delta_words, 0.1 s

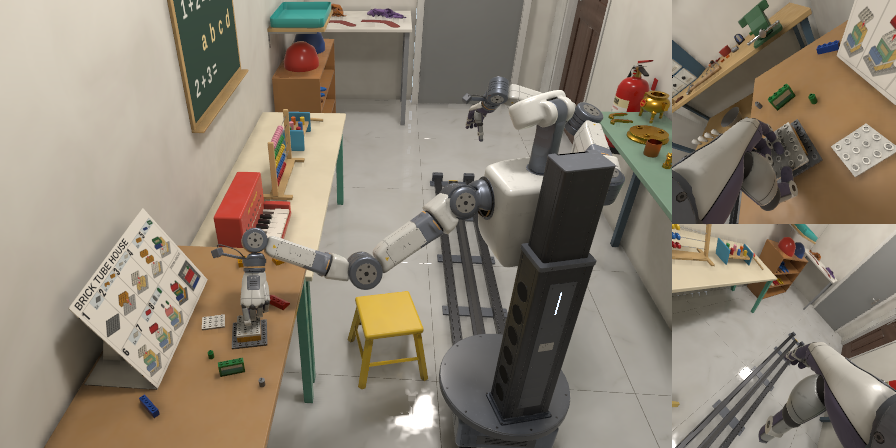R 499 841 1842, 0 100 0, -17 0 99, 96, tips 15 -12 123, 21 106 124, 4 106 125, -13 107 122, -28 104 102. L -265 1048 1084, -9 100 -2, -11 1 99, 11, tips 18 -28 107, 18 -63 106, 6 -45 63, -10 -43 57, -22 -41 52. Base. Camera 1076, -1 56 83, 100 2 0

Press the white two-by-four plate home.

R right 0 L up 5 tipaway 0 open 1t500500500i500499500m500500500r500500500l500500500 B500500500
